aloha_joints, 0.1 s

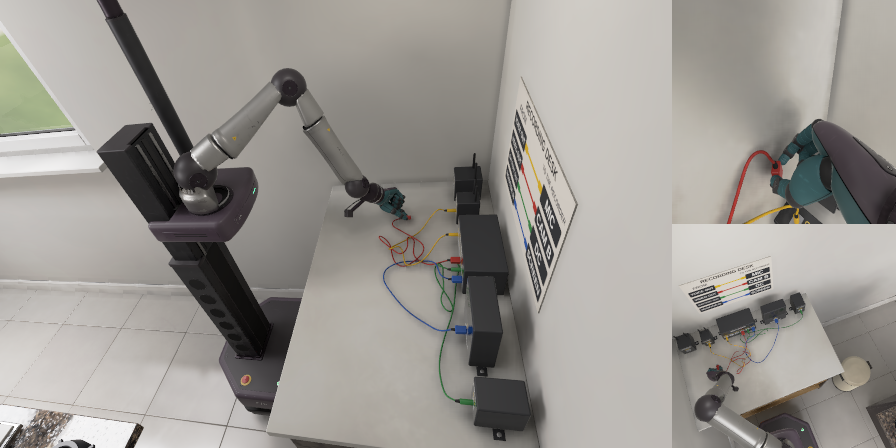R joints -34 67 -21 95 -43 -33 -39, 616 194 22, 74 -19 -65, -9 93 -37, 7, tips 15 31 124, 15 62 124, 6 45 63, -10 42 56, -22 42 51. Torso joints 808. Base. Camera 694 -758 911, -24 70 -68, 97 16 -18
[-0.590, 1.170, -0.367, 1.653, -0.746, -0.583, -0.683, 0.08, 0.015, 0.031, 0.124, 0.015, 0.062, 0.124, 0.006, 0.045, 0.063, -0.010, 0.042, 0.056, -0.022, 0.042, 0.051, 0.808, 0.000, 0.000, 0.000]

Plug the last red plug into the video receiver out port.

[-0.463, 1.146, -0.306, 1.675, -0.839, -0.755, -0.613, 0.00, 0.016, 0.035, 0.123, 0.016, 0.058, 0.124, 0.006, 0.045, 0.063, -0.010, 0.043, 0.056, -0.022, 0.042, 0.051, 0.808, 0.000, 0.000, 0.001]
